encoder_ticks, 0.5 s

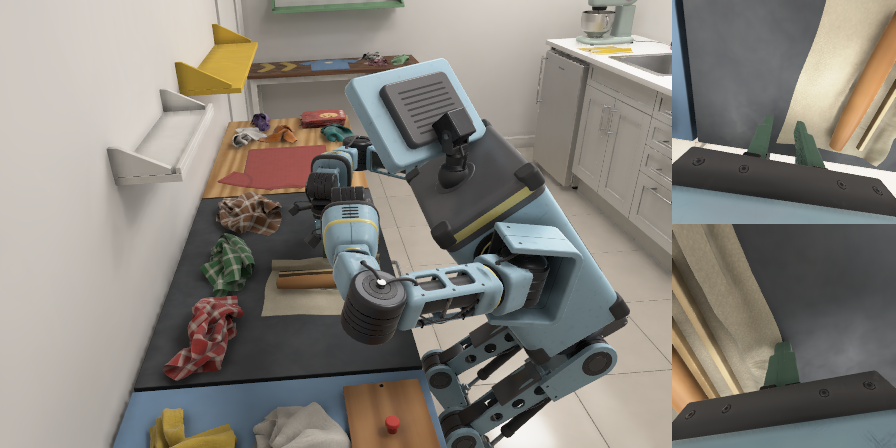R joints 125 50 -85 122 92 -94 74, 447 -203 813, 0 0 -100, -2 -100 0, 0. L joints 135 29 -81 120 -76 97 -89, 402 82 895, 0 -1 -100, -3 -100 1, 30. Torso joints 265. Base. Camera 476 1124 1600, -4 -88 -46, -100 7 -4
3471,2611,1076,3435,3092,980,2888,0,3582,2379,1131,3418,1181,3156,1041,30,265,0,0,2048

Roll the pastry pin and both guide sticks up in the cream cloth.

3466,2642,1079,3442,3089,979,2864,0,3583,2379,1131,3418,1181,3157,1041,30,265,0,0,2048
